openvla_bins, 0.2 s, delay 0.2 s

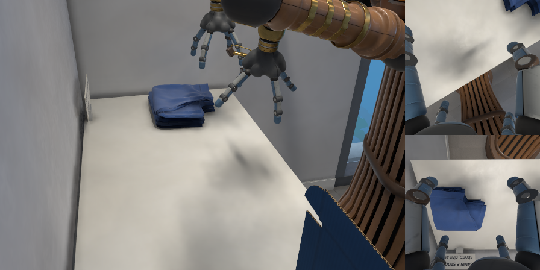R 57 -309 1516, -1 87 49, -53 41 -74, 195, tips 0 -110 179, 110 0 179, 0 110 179, -110 0 178. L 176 -114 1233, -9 78 61, -46 -58 67, 195, tips 0 110 179, 146 0 157, 0 -110 179, -144 0 160. Base. Camera 740, 1 -87 -49

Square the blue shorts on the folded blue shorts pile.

done
